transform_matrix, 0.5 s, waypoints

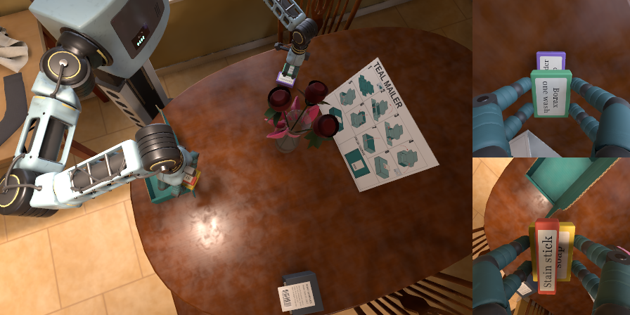R 376 -330 1156, 0 0 -100, 0 100 0, 47, tips 18 -31 131, 19 32 131, -19 32 131, -19 -31 131. L 519 297 838, 0 0 -100, -6 100 0, 43, tips 19 29 131, 19 -30 131, -19 -30 131, -19 30 131. Base. Camera 551 -408 1825, -9 25 -96, 92 39 1
right matrix: -1.000 0.002 0.003 0.376 0.002 1.000 -0.001 -0.330 -0.003 -0.001 -1.000 1.156; gripper: 0.047; thumb: 0.018 -0.031 0.131; index: 0.019 0.032 0.131; middle: -0.019 0.032 0.131; ring: -0.019 -0.031 0.131
left matrix: -0.998 -0.059 -0.002 0.519 -0.059 0.998 0.003 0.297 0.002 0.003 -1.000 0.838; gripper: 0.043; thumb: 0.019 0.029 0.131; index: 0.019 -0.030 0.131; middle: -0.019 -0.030 0.131; ring: -0.019 0.030 0.131
base: 0.000 0.000 0.000

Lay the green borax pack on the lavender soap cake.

right matrix: -1.000 0.002 0.003 0.377 0.002 1.000 -0.001 -0.331 -0.003 -0.001 -1.000 1.156; gripper: 0.032; thumb: 0.018 -0.024 0.130; index: 0.019 0.021 0.129; middle: -0.019 0.022 0.129; ring: -0.019 -0.020 0.129
left matrix: -0.998 -0.059 -0.001 0.514 -0.059 0.998 0.003 0.296 0.000 0.003 -1.000 0.783; gripper: 0.029; thumb: 0.019 0.022 0.129; index: 0.019 -0.016 0.128; middle: -0.019 -0.018 0.128; ring: -0.019 0.018 0.128
